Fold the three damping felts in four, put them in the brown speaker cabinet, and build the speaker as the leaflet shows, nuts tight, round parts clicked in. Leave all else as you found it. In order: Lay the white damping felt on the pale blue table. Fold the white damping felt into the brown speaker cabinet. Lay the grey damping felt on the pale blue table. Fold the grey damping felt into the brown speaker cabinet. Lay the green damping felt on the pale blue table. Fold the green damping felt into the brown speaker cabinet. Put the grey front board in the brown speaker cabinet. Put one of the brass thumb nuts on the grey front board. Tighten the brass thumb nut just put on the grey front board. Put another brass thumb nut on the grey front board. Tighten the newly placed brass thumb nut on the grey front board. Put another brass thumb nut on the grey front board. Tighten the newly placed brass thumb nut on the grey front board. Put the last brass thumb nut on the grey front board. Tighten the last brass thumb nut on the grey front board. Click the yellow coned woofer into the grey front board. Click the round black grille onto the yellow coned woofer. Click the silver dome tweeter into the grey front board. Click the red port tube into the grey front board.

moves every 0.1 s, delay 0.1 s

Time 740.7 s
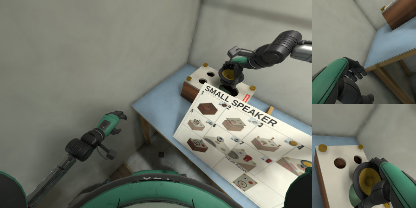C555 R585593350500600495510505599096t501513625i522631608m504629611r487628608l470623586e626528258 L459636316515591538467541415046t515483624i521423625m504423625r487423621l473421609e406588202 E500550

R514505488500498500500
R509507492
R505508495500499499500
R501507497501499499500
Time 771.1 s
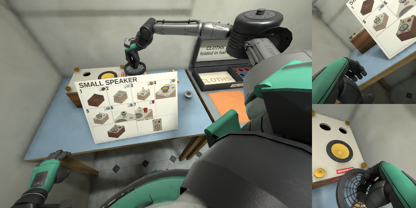C552 R473593392501600500421501562017t515531624i522563625m504564625r488558622l472561609e563532336 L418636277490591540522541411046t515483624i521423625m504423625r487423621l473421609e438589155 E465548

R462503497e480497503
R463504497
R463504497
R463504496
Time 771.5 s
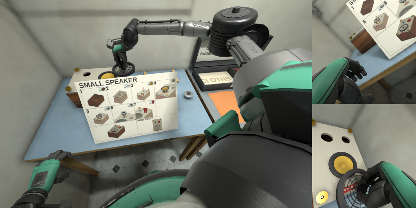C552 R458594390501600500421501562017t515531624i522563625m504564625r488558622l472561609e550532338 L418636277490591540522541411046t515483624i521423625m504423625r487423621l473421609e438589155 E465548

R462503497
R463504497
R466506497
R471508498t501512497i498493498m501495499e484501498
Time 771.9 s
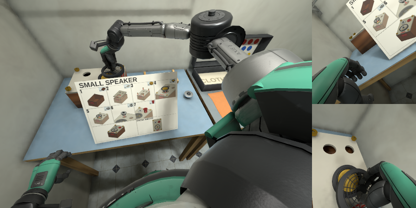C552 R443595388501600500421501562017t515531624i522563625m504564625r488558622l472561609e536534338 L418636277490591540522541411046t515483624i521423625m504423625r487423621l473421609e438589155 E465548

R479511499e492499498
R486514500
R492515501m501495498
R496515501
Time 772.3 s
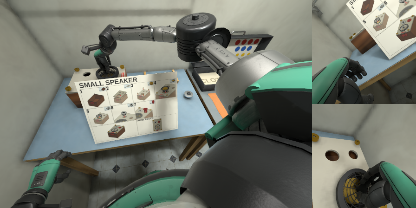C552 R436599387501600500421501562017t515531624i520563625m504564626r488558622l472561609e527535336 L418636277490591540522541411046t515483624i521423625m504423625r487423621l473421609e438589155 E465548

R498511502
R498508502
hold
R498502502
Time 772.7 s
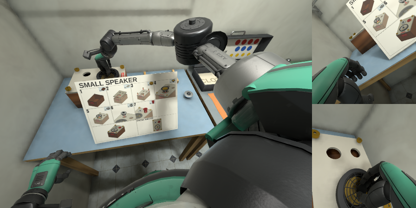C552 R436603387501600500421501562018t515531624i520563625m505564626r488558622l472561609e526537336 L418636277490591540522541411046t515483624i521423625m504423625r487423621l473421609e438589155 E465548

hold
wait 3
R497502503
hold
hold
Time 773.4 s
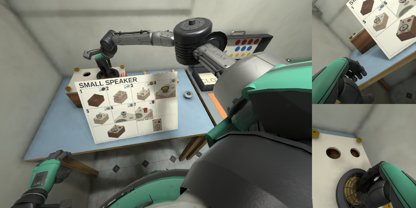C552 R436603387501600500421501562018t515531624i520563625m505564626r488558622l472561609e526538336 L418636277490591540521541411046t515483624i521423625m504423625r487423621l473421609e438589155 E465548

hold
R497502501
R496503500500500501500
R495503500
R495502501
hold
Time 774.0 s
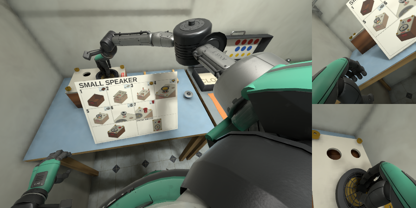C552 R435603387500600500421500562018t516531624i520563625m505564625r488558622l472561609e526538336 L418636277490591540522541411046t515483624i521423625m504423625r487423621l473421609e438589155 E465548

Rt500513496i500493498m500495498
Rt501515495i500492497
Rt501517495i500491497m500494498
R497502502t501518494
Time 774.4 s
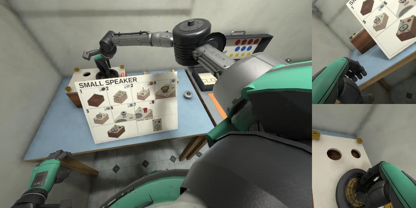C552 R435603387500600500421500562017t516531624i520562625m504564625r488558622l472561609e525538335 L418636277490591540521541411046t515483624i521423625m504423625r487423621l473421609e438589155 E465548

hold
hold
R497503503
R497505503
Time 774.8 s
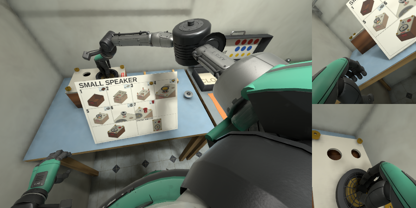C552 R435603386500600500421500562017t516531624i520562625m504563625r488558622l472561609e525538335 L418636277490591540521541411046t515483624i521423625m504423625r487423621l473421609e438589155 E465548

R497505503
R497502502 L498502501
hold
hold
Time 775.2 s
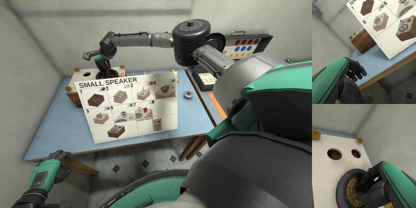C552 R435604387500600500421500562017t516531624i520562625m504563625r488558622l472561609e525538335 L418636277490591540521541411046t515483624i521423625m504423625r487423621l473421609e438589155 E465548

hold
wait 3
R497505503
R497507503
R497510503
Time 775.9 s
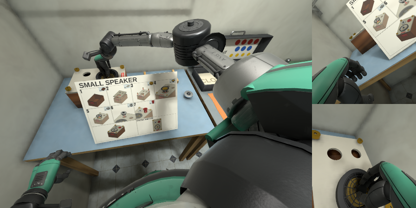C552 R435604387500600500421500562017t516531624i520562625m504563625r488558622l472561609e525539335 L418636277490591540521541411046t515483624i521423625m504423625r487423621l473421609e438589155 E465548

R497512503
R497514503
R497516503t500518494
Rt501519494
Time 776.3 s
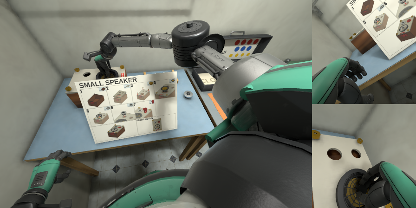C552 R434604387499600500421499562017t516530624i520561625m504563625r488558622l472561609e524539336 L418636277490591540521541411046t515483624i521423625m504423625r487423621l473421609e437589156 E465548

R497516503
R497517503
hold
hold
hold
R497518503
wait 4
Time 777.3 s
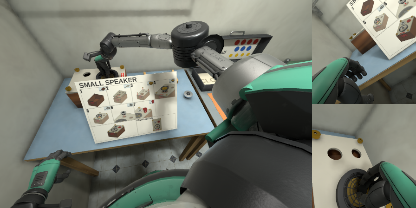C552 R434604387499600500421499562017t515530624i520561625m504563625r488558622l472561609e524540336 L418636277490591540521541411046t515483624i521423625m504423625r487423621l473421609e437589156 E465548

R496509504
R497512503
hold
R498510503
R497508503
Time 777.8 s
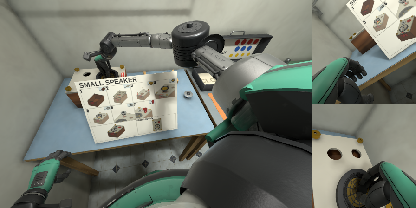C552 R434604387500600500421500562017t516530624i520561625m504563625r488558622l472561609e524539336 L418636277490591540521541411046t515483624i521423625m504423625r487423621l473421609e438589155 E465548

R497507503
hold
L498502501
hold
hold
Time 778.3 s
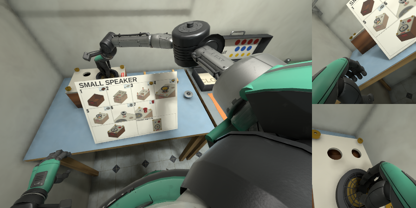C552 R435604387500600500421500562017t516530624i520561625m504563625r488558622l472561609e525539336 L418636277490591540521541411046t515483624i521423625m504423625r487423621l473421609e438589155 E465548

hold
R497506503
R497505503
hold
R497504503
R497503503
R497502503
hold
R497501503
R497500503
hold
R497499503
R497498503
hold
R497497503
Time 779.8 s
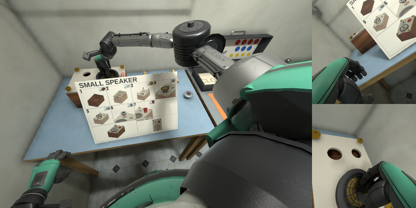C552 R435604386500600500421500562017t516530624i520561625m504563625r488558622l472561609e525539335 L418636277490591540521541411046t515483624i521423625m504423625r487423621l473421609e438589155 E465548

R497496502
hold
R497496503
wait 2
R497497503t500510498i500496499m500497499
R497498503t499500500i499500500m500499500
R497499503t500499500i500501500m500501500r500501500l500501500
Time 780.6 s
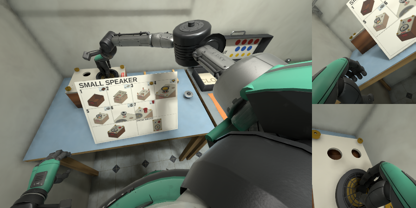C552 R435604386500600500421500562018t516530625i521562625m504563626r488558622l472561609e526539335 L418636277490591540522541411046t515483624i521423625m504423625r487423621l473421609e438589155 E465548

R497501502t500499500i500502500m500502500r500502500l500502500
Rt500499499i500503500m500503500r500503500l500503500
Rt500499499i500503500m500504500r500504500l500504500
Rt500492499i500509500m500508499r500511500l500511500
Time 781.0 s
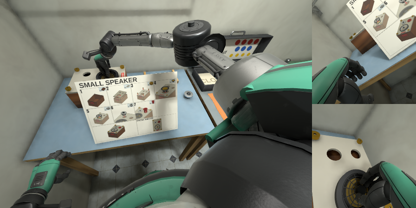C552 R435603387500600500421500562023t516527624i520564625m504566626r488561622l472563609e525539335 L418636277490591540521541411046t515483624i521423625m504423625r487423621l473421609e438589155 E465548

Rt499489500i501511500m500511500r500511500l500513500
Rt499495500i501506500m500505500l500508500
R498500502t499498500i500503500m500502500r500506500l500504500
R498497502t500495500i500506500m500505500r500509500l500507500
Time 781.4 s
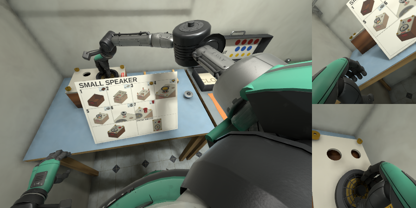C552 R435603387500600500421500562041t515519624i521574625m504575625r488572622l472575609e525539335 L418636277490591540522541411046t515483624i521423625m504423625r487423621l473421609e438589155 E465548

R500492502t500490500i500510500m500510500r500512500l501509500
R502487503
R505484504l500505500
R508485505
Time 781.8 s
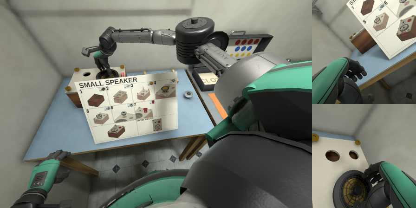C552 R436600387500600500421500562057t515511624i521583625m504583625r488583622l473584609e527537336 L418636277490591540522541411046t515483624i521423625m504423625r487423621l473421609e438589155 E465548

R508489504
R506492504
R502496503
R499499502
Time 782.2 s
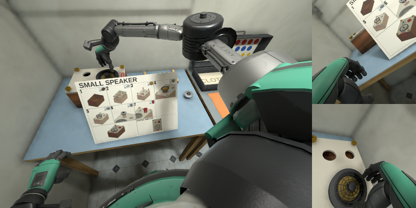C552 R440594388500600500421500562060t515509624i521584625m504584625r488585622l472587610e531535337 L418636277490591540521541411046t515483624i521423625m504423625r487423621l473421609e438589155 E465548

hold
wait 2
Ri500502501
Rt500494501i501508501m500504500r500493498l500498500
Rt500487501i502515501m501512501r500475488l503479499
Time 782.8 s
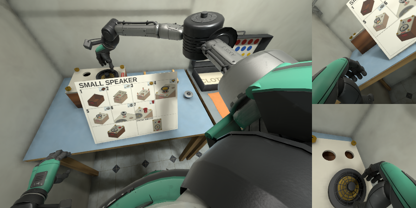C552 R440593388500600500421500562061t515509624i521586626m504584625r488584622l472587610e531534337 L418636277490591540521541411046t515483624i521423625m504423625r487423621l473421609e438589155 E465548

Rt500482499i502515499m502518500r502459466l506459484
Rt500485498i502512498m502517500r502466453l506457459
Ri501507498m501510499r502483463l503475456
Rr501497483l501495472
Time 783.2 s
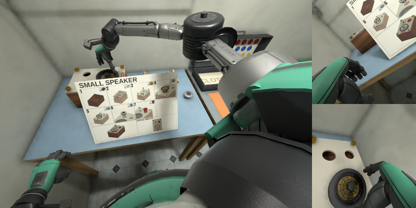C552 R440593388500600500421500562096t515489623i524604625m506604626r490541579l479539580e531534337 L418636277490591540522541411046t515483624i521423625m504423625r487423621l473421609e438589155 E465548

Rl500503490
Ri500499500r500501495l500501495
R502502502t500506501i500494501m500494500
R508502503t500511502i500489501m500488500r500500497l500500498e521493503
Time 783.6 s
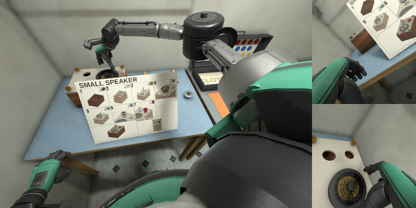C552 R440593388500600500421500562096t515488623i524603625m506606625r490540568l479539561e531534337 L418636277490591540522541411046t515483624i521423625m504423625r487423621l473421609e438589155 E465548

R517501504t500512501i500491500m500488500
R527500505t500506500m500495500
R534500507t500503500i500500499m500496500
R538500507499501500500t500501500m500498500
